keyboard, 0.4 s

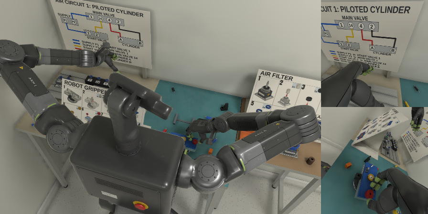R 164 1063 682, 0 100 0, -85 0 53, 29, tips 15 25 124, 24 69 126, 7 69 126, -10 40 66, -22 39 60. L -212 888 996, 57 81 13, 22 0 -98, 96, tips 15 12 123, 21 -106 124, 4 -106 125, -13 -107 122, -28 -104 102. Base. Camera 1159, 0 77 64, 100 0 0

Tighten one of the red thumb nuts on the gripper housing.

R> s1 q14 L> d1
